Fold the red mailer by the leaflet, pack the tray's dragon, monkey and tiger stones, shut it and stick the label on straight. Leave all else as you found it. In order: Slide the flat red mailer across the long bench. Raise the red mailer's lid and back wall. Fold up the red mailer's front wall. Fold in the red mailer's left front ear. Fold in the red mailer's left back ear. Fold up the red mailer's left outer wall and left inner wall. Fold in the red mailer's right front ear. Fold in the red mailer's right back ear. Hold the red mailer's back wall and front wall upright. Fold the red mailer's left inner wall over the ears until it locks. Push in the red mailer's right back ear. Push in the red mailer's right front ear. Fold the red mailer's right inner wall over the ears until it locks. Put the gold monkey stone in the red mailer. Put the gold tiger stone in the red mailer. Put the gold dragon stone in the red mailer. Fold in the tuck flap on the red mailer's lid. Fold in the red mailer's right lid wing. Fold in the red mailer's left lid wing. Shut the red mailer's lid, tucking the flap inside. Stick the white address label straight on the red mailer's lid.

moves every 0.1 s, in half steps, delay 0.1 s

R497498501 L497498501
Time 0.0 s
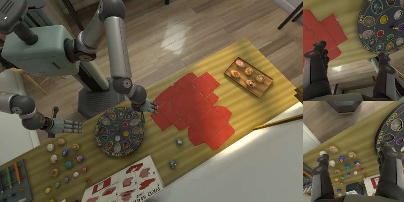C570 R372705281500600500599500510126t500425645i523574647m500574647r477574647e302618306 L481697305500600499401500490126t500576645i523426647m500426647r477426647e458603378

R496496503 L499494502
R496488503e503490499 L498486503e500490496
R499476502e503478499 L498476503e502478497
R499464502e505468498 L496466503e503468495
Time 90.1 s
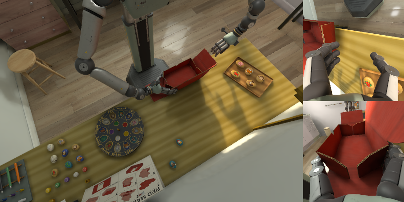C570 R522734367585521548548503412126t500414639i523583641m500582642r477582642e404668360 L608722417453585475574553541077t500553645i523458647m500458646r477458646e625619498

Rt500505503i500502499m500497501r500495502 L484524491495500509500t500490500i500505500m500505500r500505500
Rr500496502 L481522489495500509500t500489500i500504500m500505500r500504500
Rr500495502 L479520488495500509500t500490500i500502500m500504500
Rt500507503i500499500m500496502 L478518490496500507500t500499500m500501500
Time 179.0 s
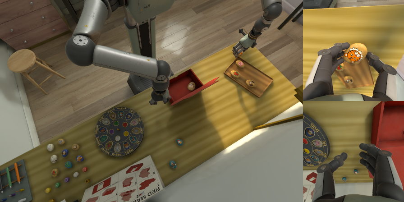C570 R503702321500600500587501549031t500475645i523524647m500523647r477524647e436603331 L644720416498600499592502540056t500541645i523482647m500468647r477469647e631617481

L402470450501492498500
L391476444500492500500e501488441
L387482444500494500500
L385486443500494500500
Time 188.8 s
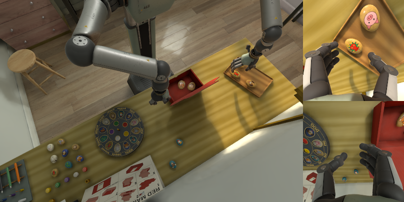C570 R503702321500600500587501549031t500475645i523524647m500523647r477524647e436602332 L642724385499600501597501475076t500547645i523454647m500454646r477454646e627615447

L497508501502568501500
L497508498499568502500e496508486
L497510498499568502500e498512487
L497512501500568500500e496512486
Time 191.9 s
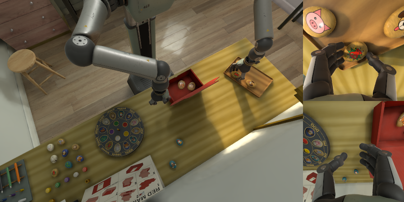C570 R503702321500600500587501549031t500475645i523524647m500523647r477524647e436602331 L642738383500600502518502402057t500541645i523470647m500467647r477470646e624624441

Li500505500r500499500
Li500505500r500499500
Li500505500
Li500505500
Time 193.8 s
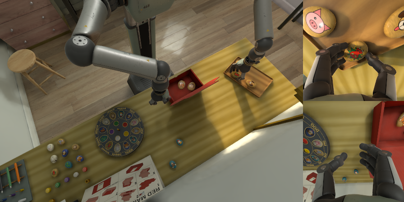C570 R503702321500600500587501549031t500475645i523524647m500523647r477524647e436602331 L642738383500600502517502402053t500539645i523478646m500469646r477473646e624624441

L498468503
L499446502
L499448502
L497468501
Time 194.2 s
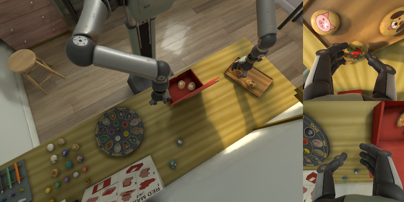C570 R503702321500600500587501549031t500475645i523524647m500523647r477524647e436602331 L642731383500600502518502402053t500539645i523478646m500469646r477473646e625620443

L497488501
hold
hold
hold
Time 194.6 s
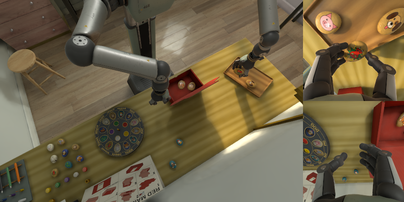C570 R503702321500600500587501549031t500475645i523524647m500523647r477524647e436602331 L642729383500600502518502402053t500539645i523478646m500469646r477473646e626618444

hold
L488486500497484501500
L479476500495468502500
L471470498495460502500
L460468498495456502500
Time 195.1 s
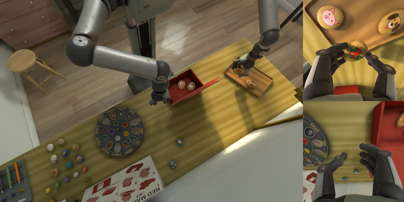C570 R503702321500600500587501549031t500475645i523524647m500523647r477524647e436602331 L640726383499600500529501404053t500539645i523478646m500469646r477473646e627618446

L436464492495452502500
L413462488495452502500
L394466484495454502500e498494499
L380470481495458504500e497496485
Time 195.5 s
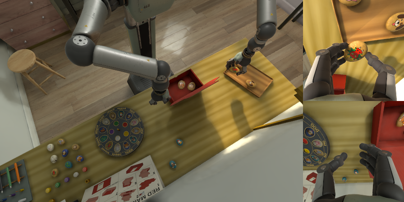C570 R503702321500600500587501549031t500475645i523524647m500523647r477524647e436602331 L627719381498600496560497420053t500539645i523478646m500469646r477473646e628617452

L372472479495460504500e493500471
L374474480497462505500e488502459
L376478477497466505500e480500445
L377482470497468505500
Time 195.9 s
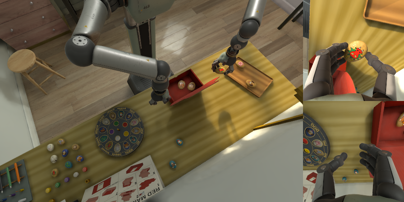C570 R503702321500600500587500549031t500475645i523524647m500523647r477524647e436602332 L601714376498600491581497442053t500539645i523478646m500469646r477473646e627616447

L377484461497470505500
L380488456497470505500
L385492447497472505500
L389496440497472505500e436508405
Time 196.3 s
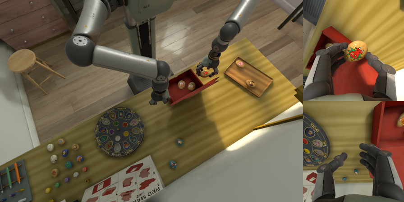C570 R503702321500600500587501549031t500475645i523524647m500523647r477524647e436602331 L574711368497599489592499462053t500539645i523478646m500469646r477473646e620618431

L394502439498474503500e429508410
L399508439495474504500e427518421
L415518448495476504500e436528439
L434526459497478505500e444528453
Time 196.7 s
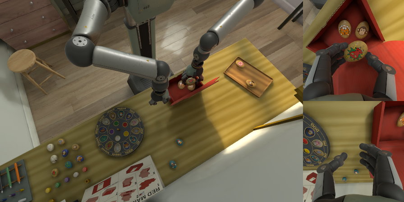C570 R503702321500600500587500549031t500475645i523524647m500523647r477524647e436602332 L551712354496599486598501481053t500539645i523478646m500469646r477473646e605620412

L459526475498484503500
L478518486497492501500
L493506496497496501500
L499500502
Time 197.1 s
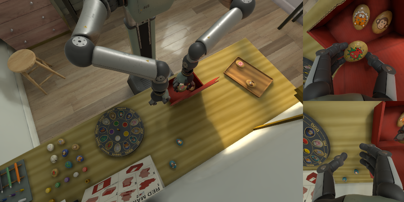C570 R503702321500600500587500549031t500475645i523524647m500523647r477524647e436602331 L540717347496599484600503494053t500539645i523478646m500469646r477473646e595625404

hold
hold
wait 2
L503498504
L504498505
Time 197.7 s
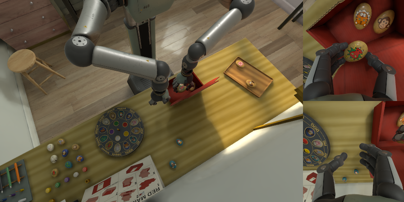C570 R503702321500600500587500549031t500475645i523524647m500523647r477524647e436602331 L540717347496599483600503494053t500539645i523478646m500469646r477473646e595626404

hold
hold
hold
L501520503
L503544504
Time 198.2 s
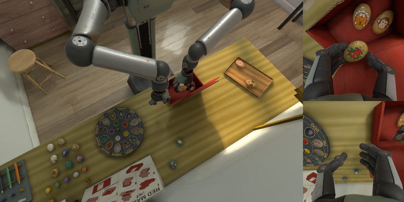C570 R503702321500600500587500549031t500475645i523524647m500523647r477524647e436602331 L540717347496599483600503494053t500539645i523478646m500469646r477473646e596626405

L503560504
L501564503
L498560503
L498548503
